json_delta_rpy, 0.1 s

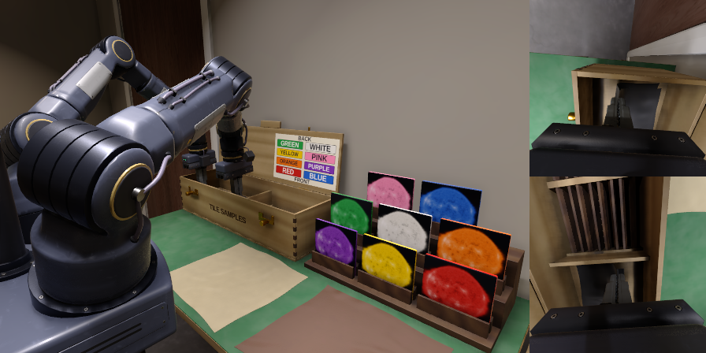R 554 160 94, 6 0 -100, -100 0 -6, 2. L 553 360 95, 5 0 -100, 100 0 5, 2. Base. Camera -38 -610 412, 66 71 -25, 73 -68 -3

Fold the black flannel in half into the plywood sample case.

{"right": {"position": {"x": -4.9, "y": -0.2, "z": -5.0}, "rotation": {"roll": 0.4, "pitch": 0.9, "yaw": 0.0}, "grip": 0.04}, "left": {"position": {"x": -5.0, "y": 0.2, "z": -5.1}, "rotation": {"roll": -0.2, "pitch": 0.9, "yaw": 0.0}, "grip": 0.04}}
